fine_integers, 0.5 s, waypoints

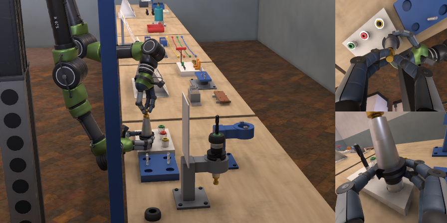R 386 -105 874, 87 49 -4, 48 -86 -14, 51, tips 0 -38 145, 12 35 146, -12 26 146. L 390 -105 993, 1 1 -100, -66 -75 -2, 7, tips 0 12 144, 12 -11 145, -12 -12 145. Base. Camera 152 -1965 1640, 16 93 -33, 98 -18 -1
38643,-10521,87412,-19514,-3728,-18162,5091,0,-3755,14456,1151,3463,14644,-1151,2627,14580,38974,-10473,99304,-29247,11129,-164,688,0,1248,14362,1151,-1115,14535,-1152,-1185,14530,0,0,0

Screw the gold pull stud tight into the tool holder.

38614,-10530,87413,-19512,-3703,-18131,3588,0,-741,13651,1152,612,13864,-1151,246,13695,38962,-10566,99380,-30060,8974,-3,1133,0,1425,14379,1151,-1285,14548,-1152,-1351,14537,-3,-6,2
